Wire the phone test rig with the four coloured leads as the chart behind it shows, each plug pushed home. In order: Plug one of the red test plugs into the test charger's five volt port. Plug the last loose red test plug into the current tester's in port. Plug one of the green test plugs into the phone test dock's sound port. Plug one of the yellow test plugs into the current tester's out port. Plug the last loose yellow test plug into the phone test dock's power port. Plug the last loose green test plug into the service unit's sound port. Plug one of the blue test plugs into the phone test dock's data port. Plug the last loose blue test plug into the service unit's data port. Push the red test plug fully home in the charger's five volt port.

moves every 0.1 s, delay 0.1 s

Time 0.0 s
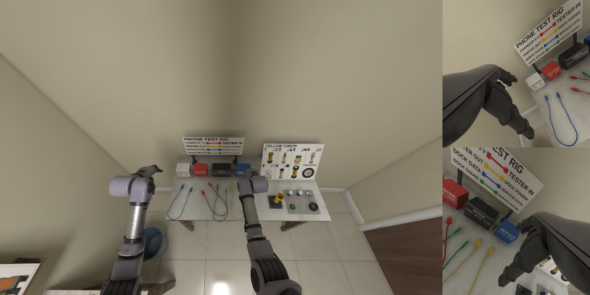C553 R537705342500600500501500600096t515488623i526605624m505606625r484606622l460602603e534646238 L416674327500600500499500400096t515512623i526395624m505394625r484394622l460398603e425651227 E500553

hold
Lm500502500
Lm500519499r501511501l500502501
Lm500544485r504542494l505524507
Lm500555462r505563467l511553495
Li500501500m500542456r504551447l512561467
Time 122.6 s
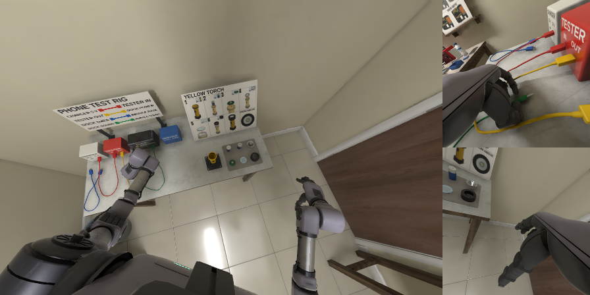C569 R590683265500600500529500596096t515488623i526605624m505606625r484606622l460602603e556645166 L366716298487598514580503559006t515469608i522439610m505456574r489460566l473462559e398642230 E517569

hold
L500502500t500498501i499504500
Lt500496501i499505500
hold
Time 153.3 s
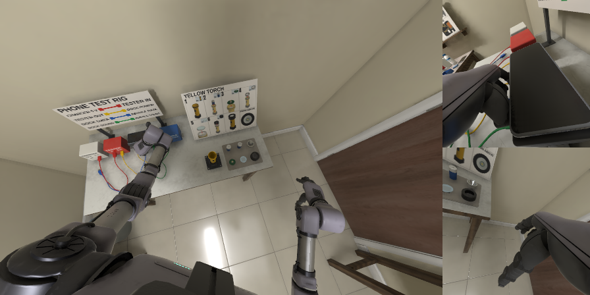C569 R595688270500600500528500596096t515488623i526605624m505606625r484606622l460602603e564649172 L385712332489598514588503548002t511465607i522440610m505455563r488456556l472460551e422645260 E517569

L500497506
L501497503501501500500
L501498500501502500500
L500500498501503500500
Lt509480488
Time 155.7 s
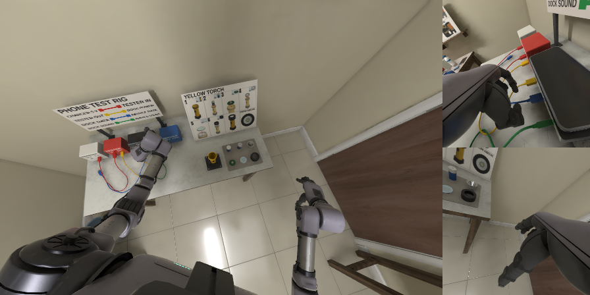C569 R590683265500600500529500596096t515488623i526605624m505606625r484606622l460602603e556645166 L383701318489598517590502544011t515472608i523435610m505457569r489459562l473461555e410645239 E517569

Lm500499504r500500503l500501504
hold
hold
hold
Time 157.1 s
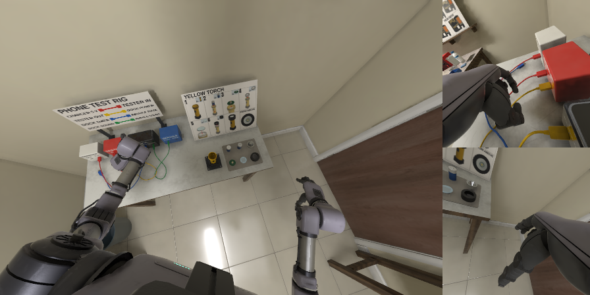C569 R589683265500600500529500596096t515488623i526605624m505606625r484606622l460602603e556645166 L357700306488598515582501558011t515472608i522435610m505457574r489460566l473462559e387636234 E517569

L448498481500491500500
L448498481500491500500
L447499481500491500500
L449501482500491500500
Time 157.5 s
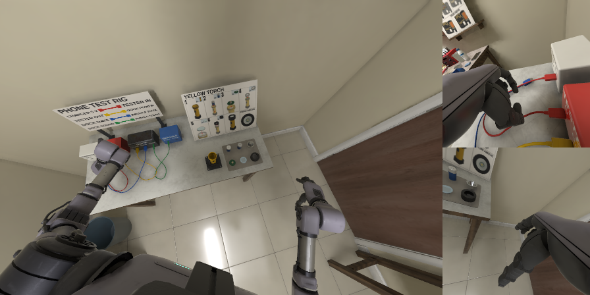C569 R590683265500600500529500596096t515488623i526605624m505606625r484606622l460602603e556645166 L334700298486598513573501568011t515472608i522435610m505457574r489460566l473462559e374625233 E517569

L456511485500493500500
L466522489500494500500
L482529494
L494527499
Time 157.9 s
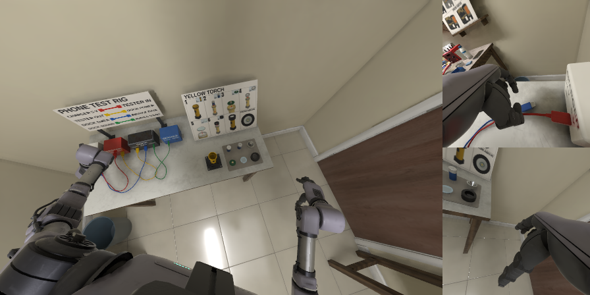C569 R596684263500600500529500596096t515488623i526605624m505606625r484606622l460602603e563645164 L321705288485598512565501576011t515472608i522435610m505457574r489460566l473462559e379623235 E517569

L501518501
hold
Lt500500501
hold
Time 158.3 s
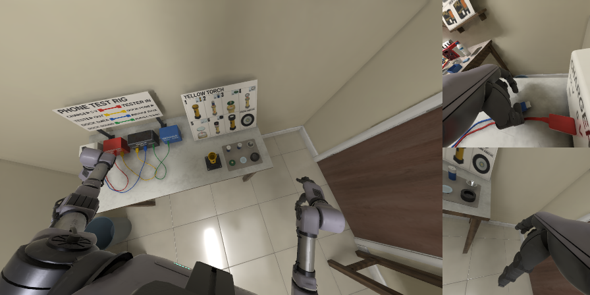C569 R589683265500600500529500596096t515488623i526605624m505606625r484606622l460602603e556645166 L313712291485598512564501576011t515472608i522435610m505457574r489460566l473462559e379627245 E517569

Lt501500501
hold
hold
L503503500500499500500t500499500
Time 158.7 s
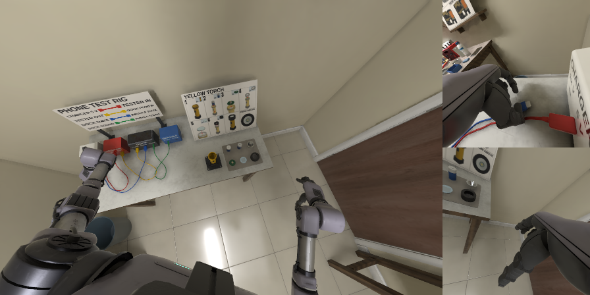C569 R590683265500600500529500596096t515488623i526605624m505606625r484606622l460602603e556645166 L314712291485598512565501576011t516472609i522435610m505457574r489460566l473462559e379627245 E517569

L506506499
L508506500
L508506501
L505509501t499500499
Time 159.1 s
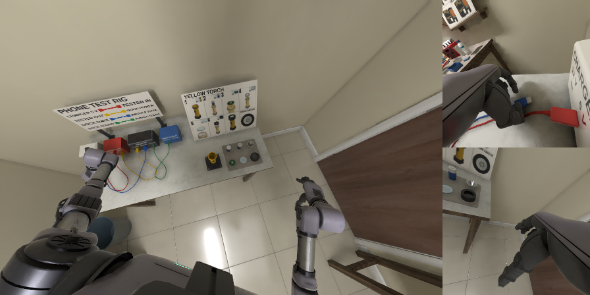C569 R590683265500600500529500596096t515488623i526605624m505606625r484606622l460602603e556645166 L316714291484598512564501577010t516471609i522435610m505457574r489460566l473462559e381628245 E517569

L503512500
L501508500
Lt499501500
L501502499500500500500
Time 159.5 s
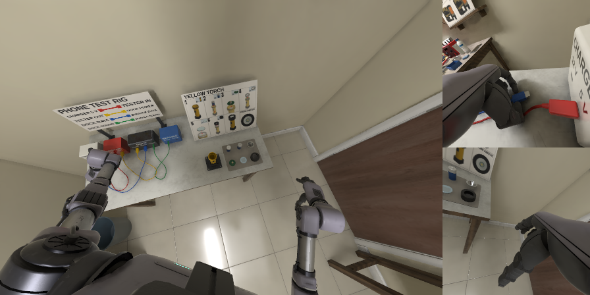C569 R590683265500600500529500596096t515488623i526605624m505606625r484606622l460602603e556645166 L317717292485598512564501577010t516471608i522435610m505457574r489460566l473462559e384630248 E517569

Lt500499501i500502500
Lt500496501i500505500
L501501499
Li500505500
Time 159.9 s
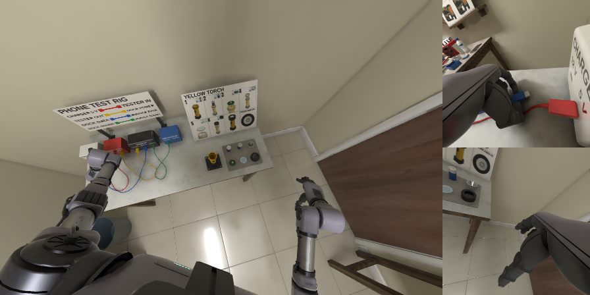C569 R596684263500600500529500596096t515488623i526605624m505606625r484606622l460602603e563645164 L323718288485598512563501577007t516469608i522439610m505457574r489460566l473462559e390630245 E517569

Lt500501500i500501499
Lt500492496i499509495m500500499r500500499l500500499
Lt502483492i499517490m500500497r500500497l500500497
Lt503477488i499521486
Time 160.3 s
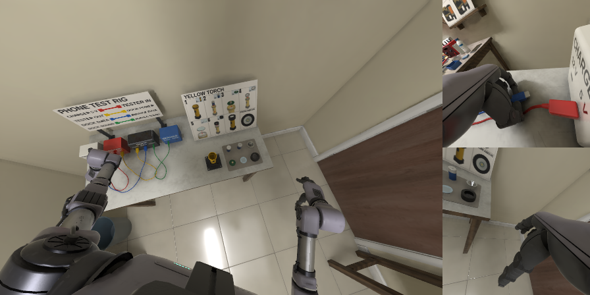C569 R590684265500600500529500596096t515488623i526605624m505606625r484606622l460602603e556645166 L317717292485598512564501577004t516468607i522441609m505456573r489460565l473462559e384630248 E517569

Lm500500497r500500497
L500500499t503477488i498521485m500500497r500500497l500500498
L500491498m500500497l500500498
L500480497m500500497r500500497l500500498
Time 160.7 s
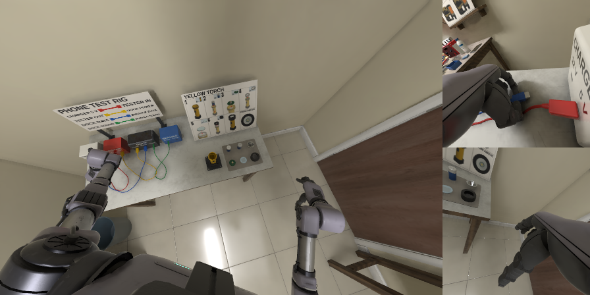C569 R590683265500600500529500596096t515488623i526605624m505606625r484606622l460602603e556645166 L317717292485598512564501577004t515468608i522442609m505456569r489459561l473462556e384630248 E517569

L498467493t503479489i498520487m500500497l500499498
L499457490t504477487i498522484m500500497r500499497l500499498
L507455490m500500497l500499498
L518459494500502499500m500500497r500499498l500499498
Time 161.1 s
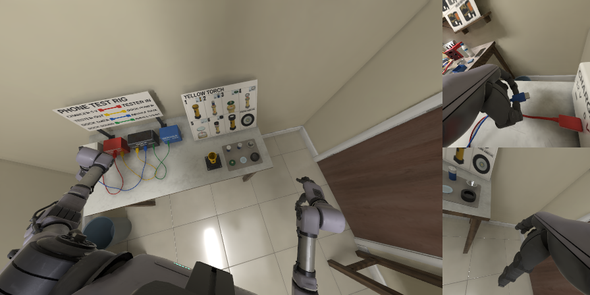C569 R589684265500600500529500596096t515488623i526605624m505606625r484606622l460602603e556645166 L318700288484598512564501577003t514467608i522442610m505456565r488459558l473461553e366617232 E517569

L533475501500504499500m500499498r500499498
L544489507499505499500
L549498511499505499500
L549500513500505499500
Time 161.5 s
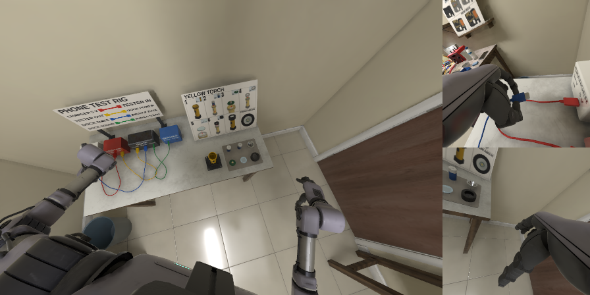C569 R596684263500600500529500596096t515488623i526605624m505606625r484606622l460602603e563645164 L338694286485598513568501574004t514467608i522442610m505455563r488458556l472461552e367611225 E517569

L549500513500505499500
L548501513500505499500
L549501513500505500500
L549501513500505500500
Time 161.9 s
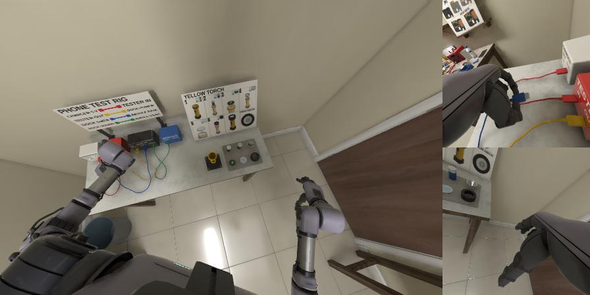C569 R596684263500600500529500596096t515488623i526605624m505606625r484606622l460602603e563645164 L361694292486598514573501568004t514467608i522442610m505455563r488458556l472461552e382628224 E517569

L548501513500505500500
L547501513500505500500
L549501513501505500500
L548501512501506500500
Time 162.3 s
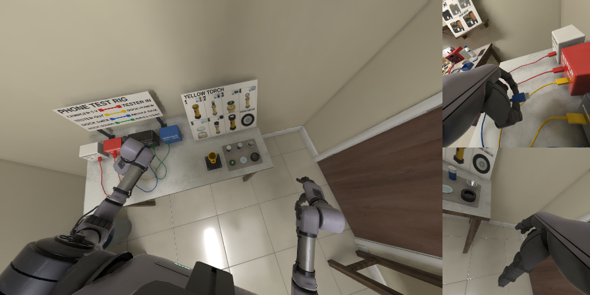C569 R590683265500600500529500596096t515488623i526605624m505606625r484606622l460602603e556645166 L373693300488598515578501563004t514467608i522442610m505455563r488458556l472461552e389638228 E517569

L548501512500506500500
L547501512500505500500
L547501513500505500500t505478488i498521485m500499499r500499500l500499499
L548501512500505500500t505483491i499517489r500499499
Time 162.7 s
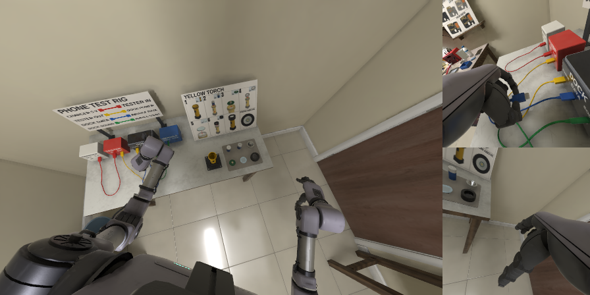C569 R590683265500600500529500596096t515488623i526605624m505606625r484606622l460602603e556645166 L393693305489598516583500556004t513467608i522442610m505455563r488458556l472461552e410646231 E517569

L548501512500505500500t504488495i499513493m500499498r500499499l500499499
L548501512501505499500t504489495i499511493m500500499
L548501513501505499500
L547502513500505500500m500501501r500500501
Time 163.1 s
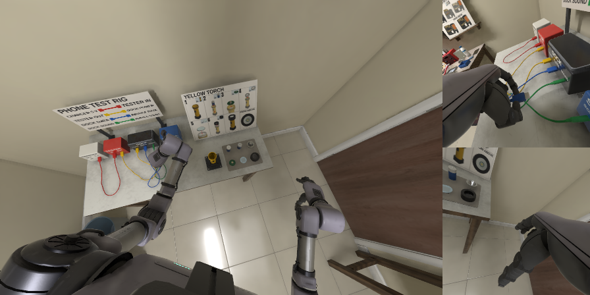C569 R590683265500600500529500596096t515488623i526605624m505606625r484606622l460602603e556645166 L413694311491598517587500550004t514468608i522442610m505454561r488457555l472459550e430649234 E517569

L542508515500505500500
L535515517500504500500
L521522518t503487495i499512493
L509526518501501500500t504485493i499514491
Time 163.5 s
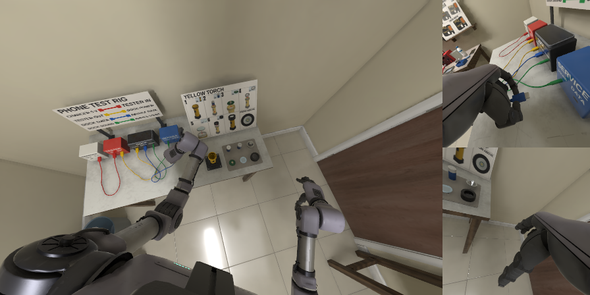C569 R590683265500600500529500596096t515488623i526605624m505606625r484606622l460602603e556645166 L430698317491598517590500544004t514468608i522442610m505455562r488457556l472459550e446648240 E517569

L502526516t504483491i499516489
L499521513t504481490i498518488
L499512507t505478488i499520486
Lt505476487i498522484
